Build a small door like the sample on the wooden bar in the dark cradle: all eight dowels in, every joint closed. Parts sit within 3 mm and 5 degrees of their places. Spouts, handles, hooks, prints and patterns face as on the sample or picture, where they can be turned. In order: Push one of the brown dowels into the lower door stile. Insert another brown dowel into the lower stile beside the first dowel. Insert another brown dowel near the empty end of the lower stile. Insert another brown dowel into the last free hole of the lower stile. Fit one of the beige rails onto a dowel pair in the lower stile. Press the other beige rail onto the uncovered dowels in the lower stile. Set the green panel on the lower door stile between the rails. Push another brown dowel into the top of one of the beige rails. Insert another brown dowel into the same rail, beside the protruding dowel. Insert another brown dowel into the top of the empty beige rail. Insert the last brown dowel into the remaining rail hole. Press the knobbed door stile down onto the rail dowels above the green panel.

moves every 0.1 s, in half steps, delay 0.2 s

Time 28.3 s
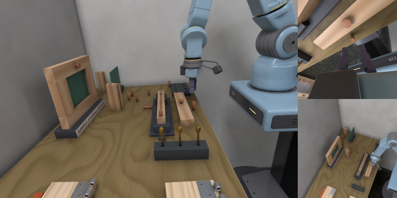C521 R537561414497600498545503589026e568434417

hold
hold
hold
hold
R500508500
R500518500
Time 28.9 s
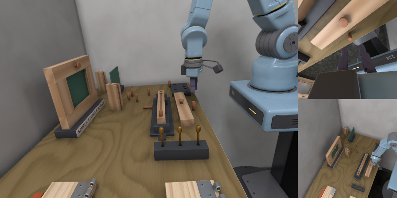C521 R538561415499600499545501589026e568434416

R500536500
R501548498501500498500
R500552500
R502546501
R502532504
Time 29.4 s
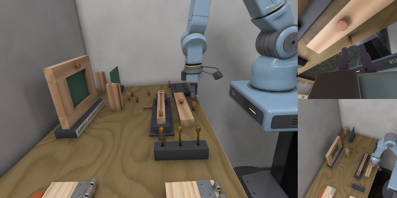C521 R539568415500600500546500589026e561439416

R501516503
hold
R500502500
R500500500500500500474
hold
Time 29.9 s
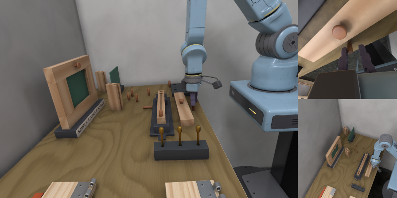C521 R539575416500600500545500589026e554444416

hold
hold
hold
hold
hold
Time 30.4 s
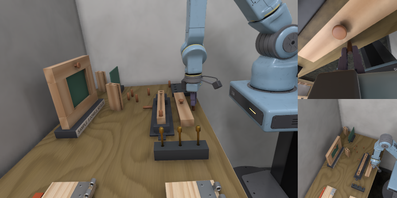C521 R539575416500600500545500589012e554444416

hold
R500490500
R499480497
R502472485
R502470469500498500500
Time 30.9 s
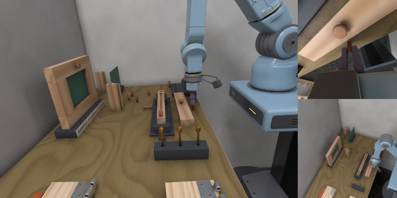C521 R539574416500600500545500589011e555443416

R502472439500492500500
R502476416500488500500
R502478400502482501500
R498480398500478500500
R480480413500480500500
